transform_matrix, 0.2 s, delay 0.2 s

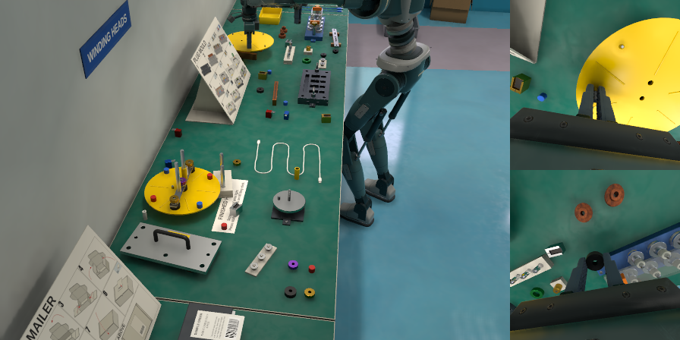R 533 -47 101, 0 1 -100, 27 -96 -1, 29. L 564 305 83, -1 1 -100, 63 -77 -2, 7. Base. Camera -883 2154 1135, 48 -63 -60, -79 -61 0
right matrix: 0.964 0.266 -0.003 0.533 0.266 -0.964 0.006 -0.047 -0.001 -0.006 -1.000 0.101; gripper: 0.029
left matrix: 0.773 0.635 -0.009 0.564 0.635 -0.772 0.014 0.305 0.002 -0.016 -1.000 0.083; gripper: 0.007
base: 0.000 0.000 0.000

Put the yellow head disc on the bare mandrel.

right matrix: 0.981 0.196 -0.007 0.489 0.196 -0.981 0.004 -0.122 -0.006 -0.005 -1.000 0.140; gripper: 0.000
left matrix: 0.913 0.407 0.002 0.529 0.407 -0.913 0.005 0.232 0.004 -0.004 -1.000 0.129; gripper: 0.000
